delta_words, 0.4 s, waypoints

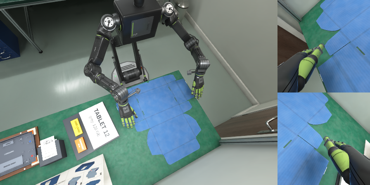R 8 848 211, -9 98 20, 41 22 -89, 29, tips 55 104 74, 26 141 100, 5 154 102, -18 145 98, -39 123 85. L 500 857 428, -9 98 19, -39 -21 90, 28, tips 56 -104 75, 26 -141 101, 4 -154 102, -18 -145 97, -39 -120 89. Base. Camera 1740, 10 92 39, 99 -10 0

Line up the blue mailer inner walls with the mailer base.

R down 16 tipnear 1 cw 1t500500500i500502497m500499500r500500500l500500500 L right 1 open 1t500500500i500497496m500500500r500501501l500498498 B500500500
